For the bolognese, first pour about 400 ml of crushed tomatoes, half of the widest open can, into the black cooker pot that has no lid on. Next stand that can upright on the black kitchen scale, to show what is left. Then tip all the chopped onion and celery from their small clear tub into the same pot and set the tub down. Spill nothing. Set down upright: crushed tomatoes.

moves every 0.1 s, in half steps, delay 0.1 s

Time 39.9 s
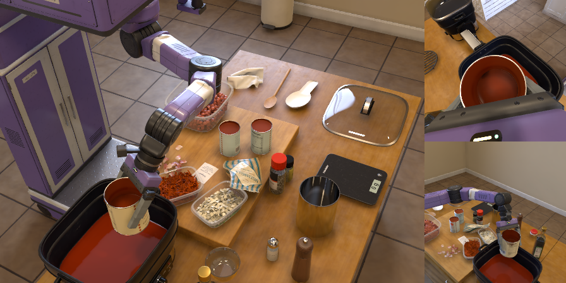C544 R433761457452581466442500582101e489725560

R545492522500488500500
R562492531500486500500
R583492540500482500500
R593492545500478502500
R596490548500478502500
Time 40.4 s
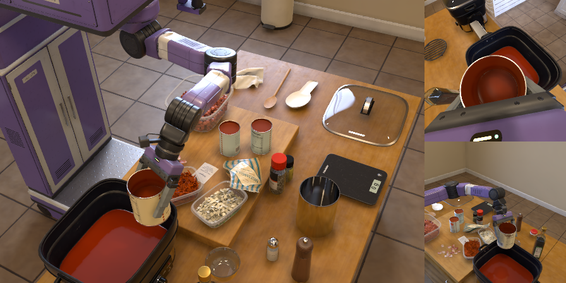C544 R452760465458581458430500571101e503725573

R596492548502478500500
R597494546502476498500
R599496546500476500500e543506569
R598496548500478500500
R596498548500478500500
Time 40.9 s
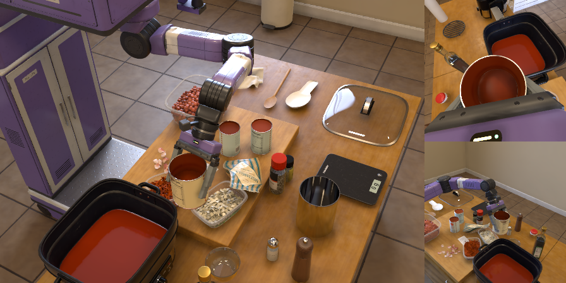C544 R479760478468581450416500554101e516726593

R597500546500476500500
R596500548500476500500
R598502548500478500500
R598504548502478500500
R597506546502476500500
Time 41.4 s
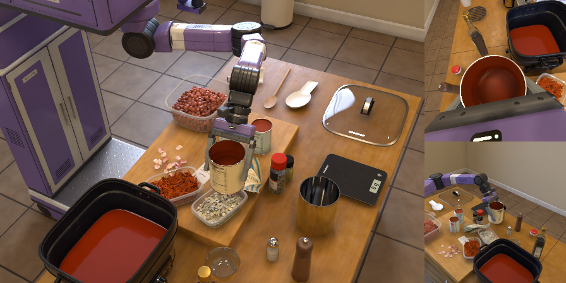C544 R506762491479581445406499534101e523727611

R597508546500476498500
R596508548500476498500
R596508548500476500500
R596510548500478500500
R596512548500478500500
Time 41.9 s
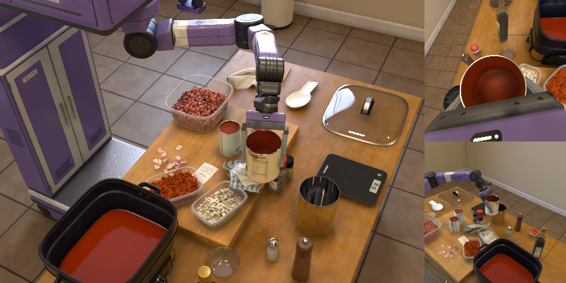C544 R534766504493581442401500512101e525728626

R596514548500476500500
R594514547500476498500
R594516547500476498500
R594516547500476500500
R594518547500478500500
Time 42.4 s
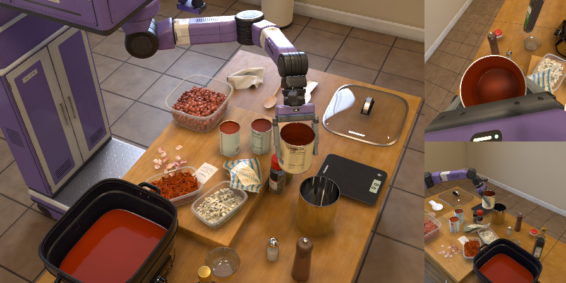C544 R561772517506581441401500490101e526731635

R594520547500478500500
R593522545500476500500
R593522545500476498500
R592522547500478498500
R592524549500478500500
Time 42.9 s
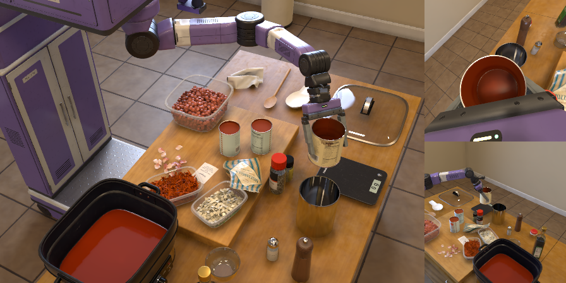C544 R587779529518581444405500469101e526735637

R585532544500478500500
R574546536500480498500
R555566528500486498500
R538584519500490498500
R521590511
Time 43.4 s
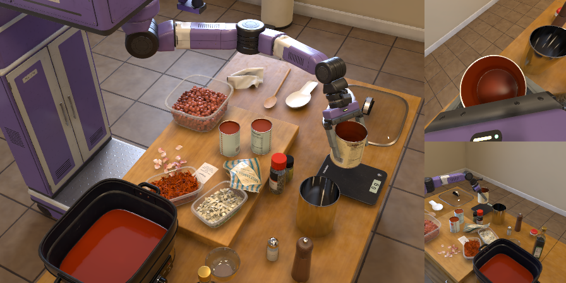C544 R606796539527581447411500454101e526743634

R507586505500498500500
R500568500
R496548497
R496528499
R498516502
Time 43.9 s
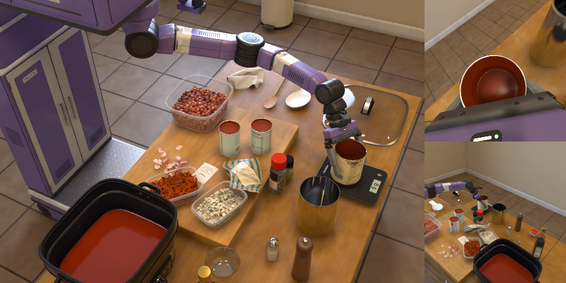C544 R607815539527581448412500453101e525753631

hold
hold
R498498500500498500510
hold
R498498500500500500500
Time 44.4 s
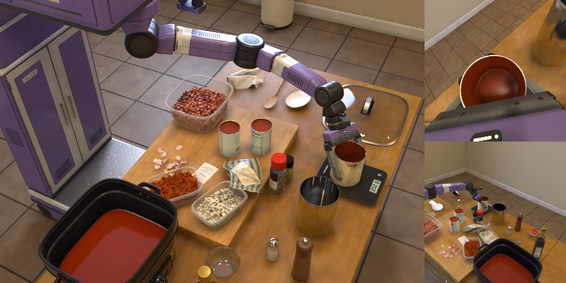C544 R607816540528581448412500452101e525753631

hold
hold
hold
R498496502
R495486507
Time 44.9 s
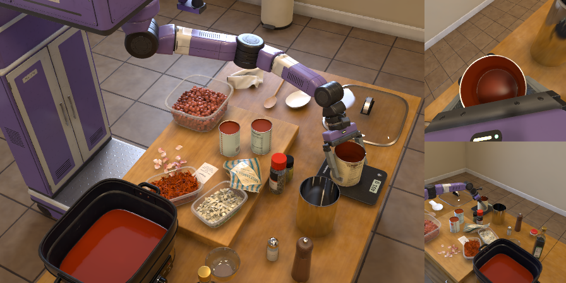C544 R607816540528581448412500453110e525753631

R490474515
R484456526
R479438535
R474424545
R469418546
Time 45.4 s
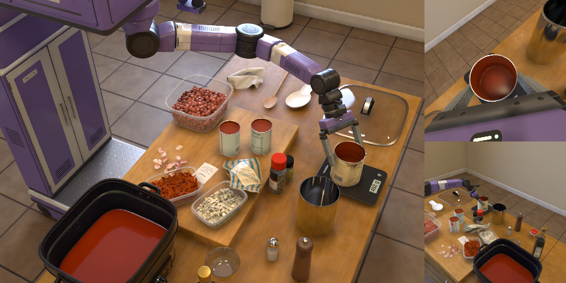C544 R603803548528581448412500452110e525747645

R465422534502506502500
R460432513502510502492
R450438485502516502500
R440442466504522503487
R432442452505526505500
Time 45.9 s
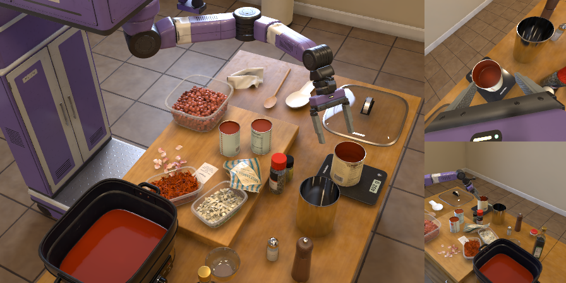C544 R591785548521582447407500463096e524737652

R426440449505528505493e504478468
R421442447504530503500e507476463
R421446447506530503492
R419450444506532503500
R417458444506532503492
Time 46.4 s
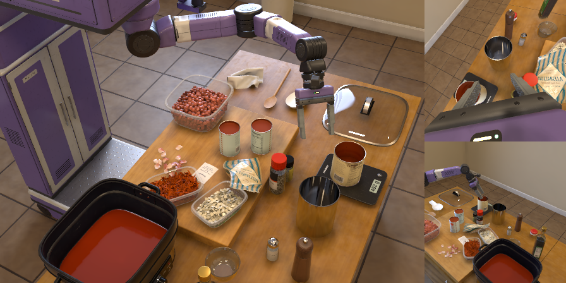C544 R570770534504585448400499490081e526729642

R415464442506532503500
R411476441506534503492
R411486441506536503500
R411490441506536501492
R409498441508534501500
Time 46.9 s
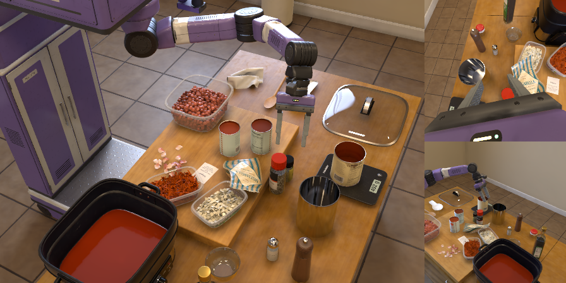C544 R546765518486588454403497523057e525725626

R411510441508534499492
R415524444506532499500
R419538446504530499494
R422548451504530499500
R424552451506530499493
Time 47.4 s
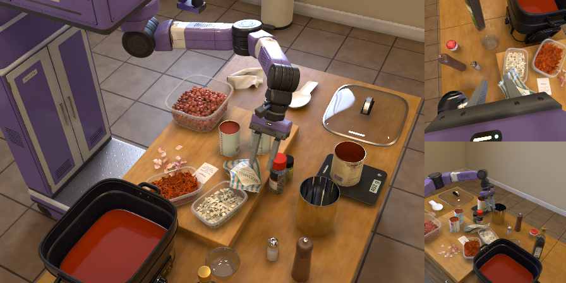C544 R525772504476590465413495549043e523726611

R426556453506528499500
R429558456504526499496
R439552461502522498500
R448546467502520498500
R463532477502514498500
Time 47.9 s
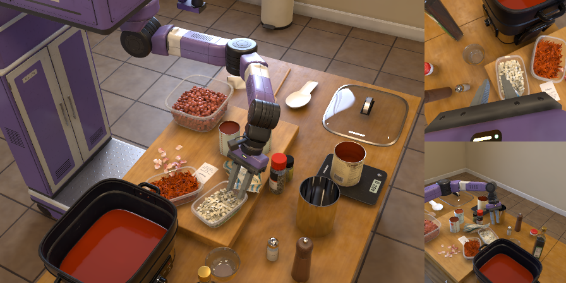C544 R505789491469592477429493570032e516734591

R476522487502508498500
R489508494500504500500
hold
hold
hold
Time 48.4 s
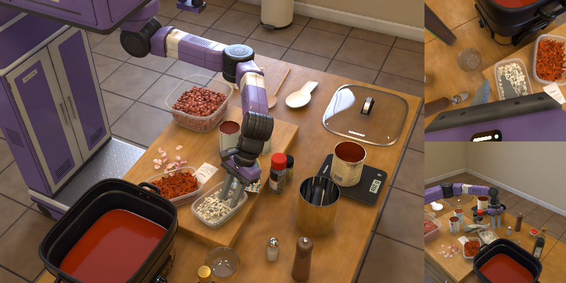C544 R502792489468592479432493573032e514736588

R498508502
R494522501
R492540501
R490552501
R492554499
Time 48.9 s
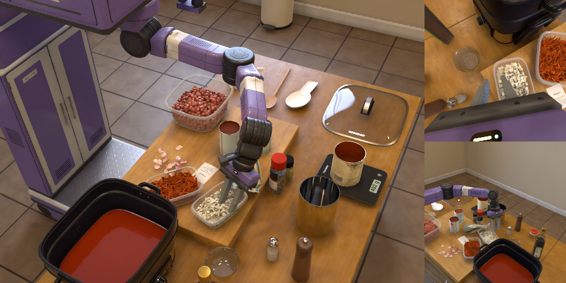C544 R501801489468592479431493572032e514741588

R492544499
R494530499
R496520499
R498510500
hold
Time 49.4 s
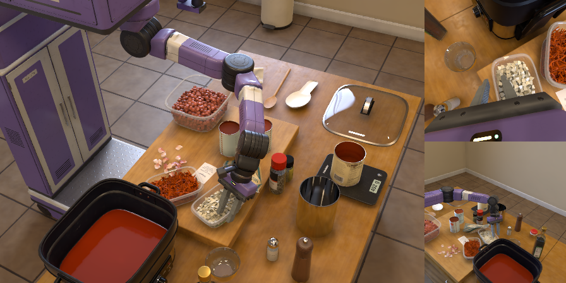C544 R500809488468592479431493572032e513745588

hold
R498496502500500500468
hold
hold
hold
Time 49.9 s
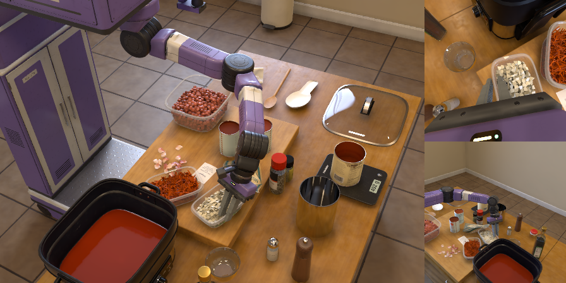C544 R499809488468592479431493572009e513745588

hold
hold
hold
hold
hold
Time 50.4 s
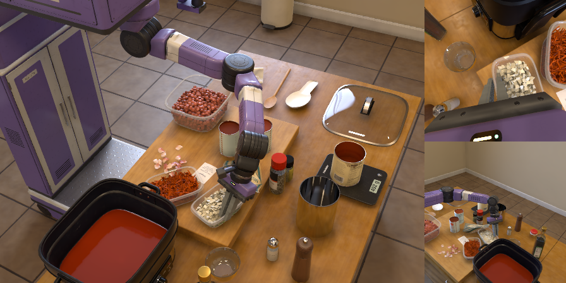C544 R499809488468592479431493573009e513745588

hold
hold
R500498500
hold
hold
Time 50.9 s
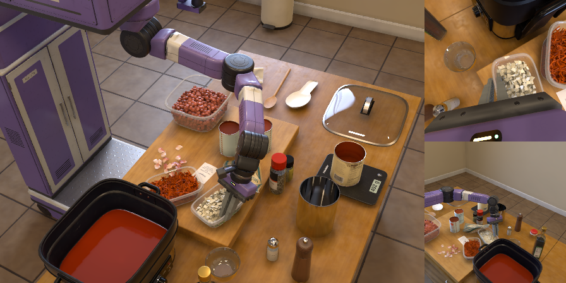C544 R500809488468592479431493572009e513745588

R497494490500496500500
R495488479500490500500
R492482469500484500500
R491476460500480500500
R492474456502478500500
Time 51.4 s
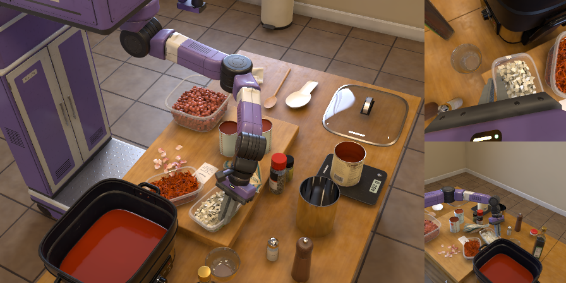C544 R498807481471592475424493564009e511743583

R492472455502478500500
R492466455500478500500
R491456460500480500500
R493430475500486500500
R498406488
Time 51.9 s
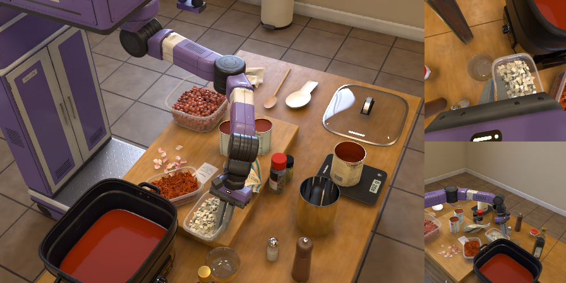C544 R497796470476592470413493549009e506736576

R500392498500498500500
R498388502
R494388499
R487392494500502498500
R474404484499506492500
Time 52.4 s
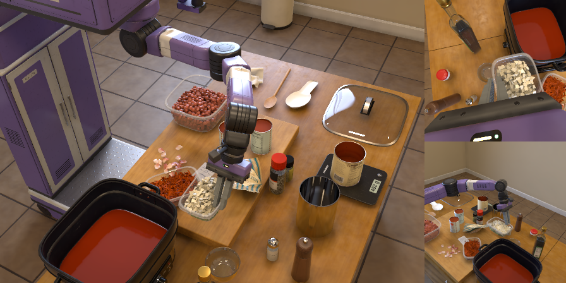C544 R496767469477593470413494549009e502720573

R457420474498508488500
R437444461497510481500
R424462453495512477500
R417470446493514475500
R417474446492516471500
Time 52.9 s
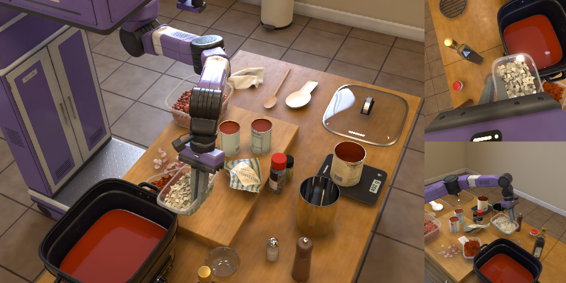C544 R478753457492594468419513558009e487709562

R417480446492514469500
R417484444490514468500
R419486446488512468500
R422488449488512468500
R432492454490512470500
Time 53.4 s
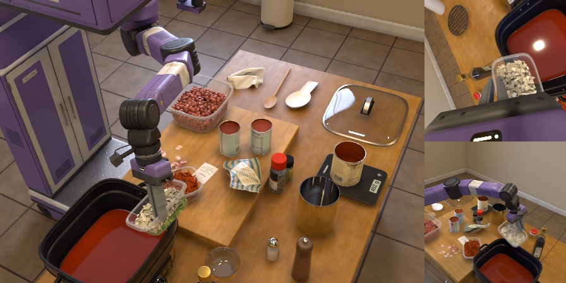C544 R456750442516589458436541565009e467705551

R443494462491510475500
R461494474495506481500
R474494484495504489500
R489494494
R496496501500500498500
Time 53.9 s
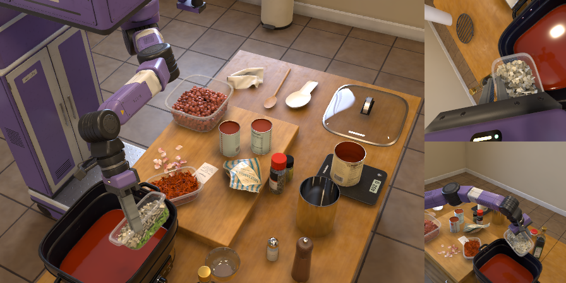C544 R446750434526584452447554565009e455706547

hold
hold
hold
hold
hold
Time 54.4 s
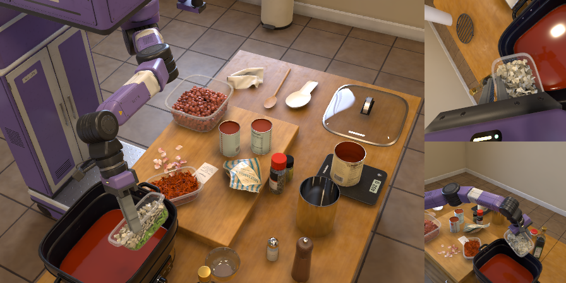C544 R446750434527584452447554565009e455706547

R503494506
hold
hold
R499496504
hold
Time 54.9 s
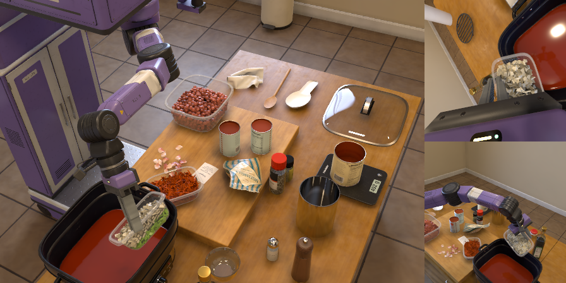C544 R446750435527584452447554565009e456706547

R499494504500500498500
R495492505497500494500
R491492507496500487500
R487490508493500481500
R483490510491500479500
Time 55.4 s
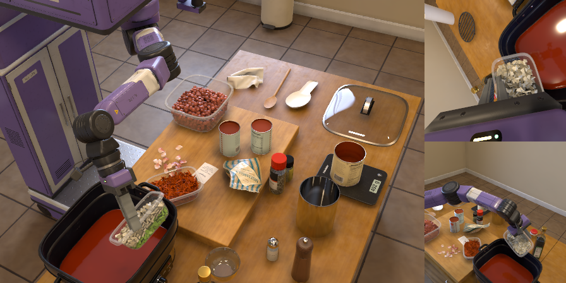C544 R445749435534579449452561563009e456704548

R484488512491500479500
R484488512491500477500
R482488512491500477500
R481488509491500477500e486502500
R482488512491500477500e489514494
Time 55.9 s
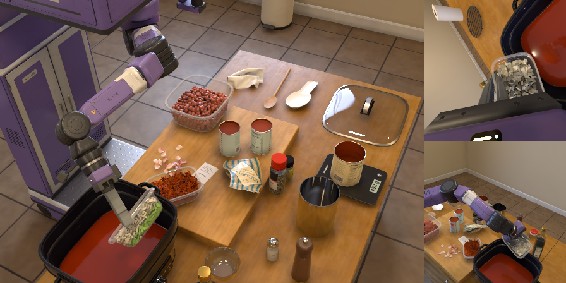C544 R440747438550564442467576556009e454701548

R480492511489500476500e489512494
R478490511489500476500e481504493
R480490511491500477500
R480490511491500477500
R478492513489500476500
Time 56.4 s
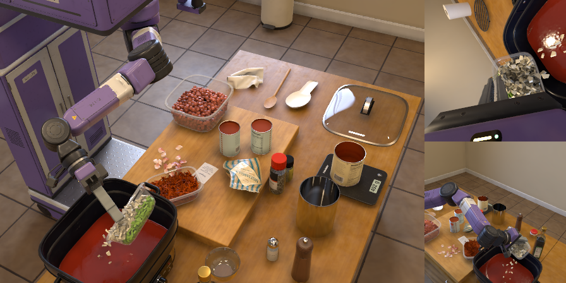C544 R435746440562546436486586548009e449703546

R480492513489498476500
R478492513489500478500
R478494513491500479500
R478494513491500477500
R478494513489500474500
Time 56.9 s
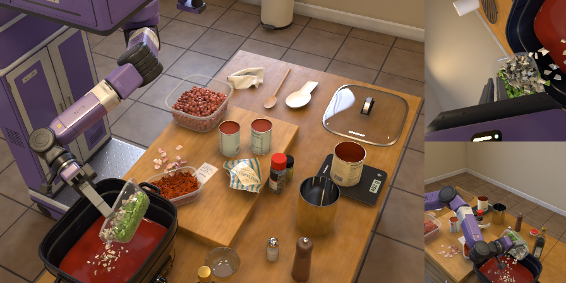C544 R429745443570525433505592539009e441705545

R478494513489500476500
R478492513489500476500
R478490513489500476500
R476488513489500476500
R476484513489498476500
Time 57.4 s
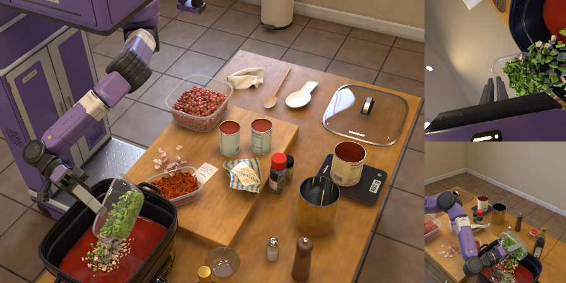C544 R422744446572501431526592529009e433708543

R478482513489498476500
R480480513489500476500
R478478511489500476500
R478472511489500476500
R476464513489500474500
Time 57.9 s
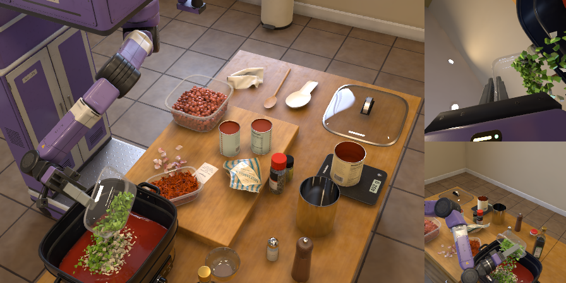C544 R416739448570478433546586520009e425711542

R476454515488500472500
R476446515486500472500
R478440513486500472500
R478438513488500472500
R480444511489500476500
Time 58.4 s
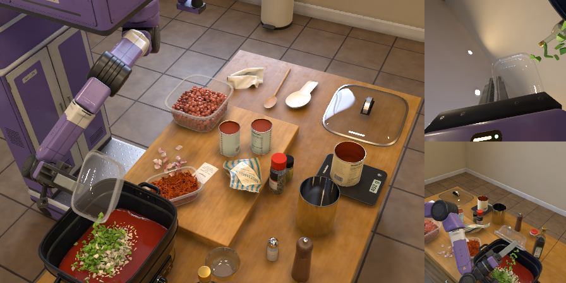C544 R410725452561452437568573511008e419709543

R484458510492500483500
R491476507495500489500
R497488504
R500494502498500500500
hold
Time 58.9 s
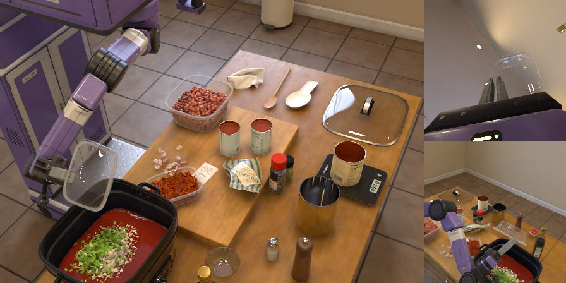C544 R407719453556445439574567508008e418707544

hold
hold
hold
R500496502
hold
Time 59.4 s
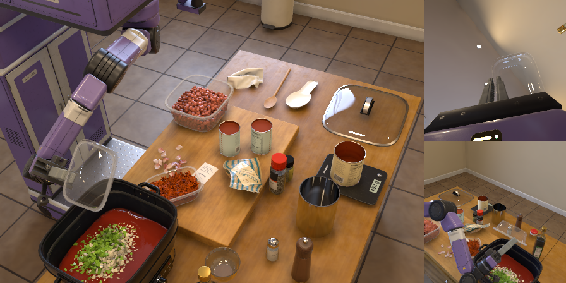C544 R407719452557445439574567508008e418707544

hold
hold
hold
hold
hold
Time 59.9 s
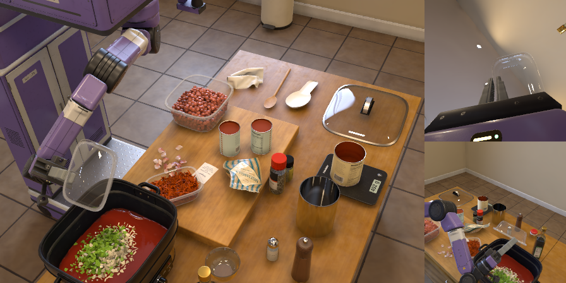C544 R407719452557445439574567508008e418707544

hold
hold
hold
hold
hold
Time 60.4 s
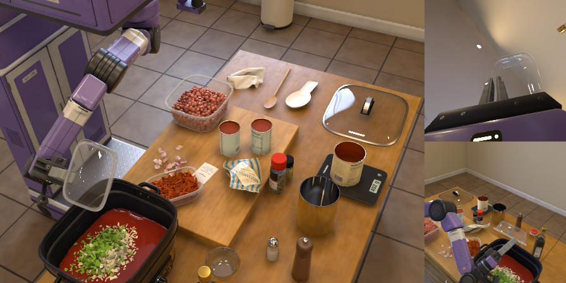C544 R407719452557445439574567508008e418707544

hold
hold
hold
hold
hold
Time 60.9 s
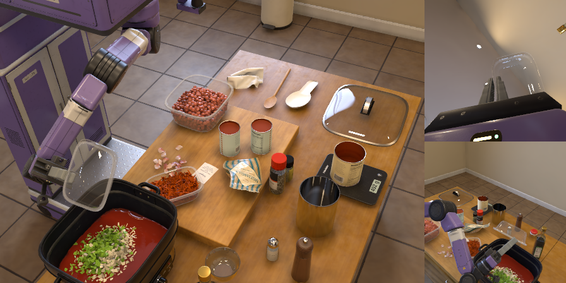C544 R407719452557445439574567508008e418707544

hold
hold
hold
hold
hold
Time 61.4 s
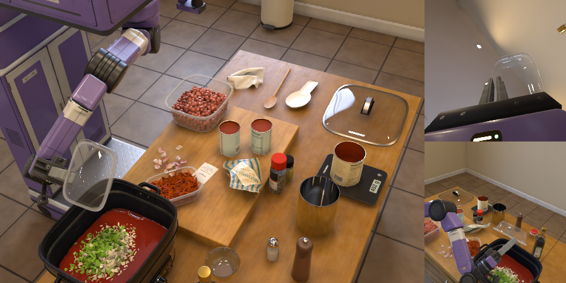C544 R407719452557445439574567508008e418707544

hold
hold
hold
hold
hold
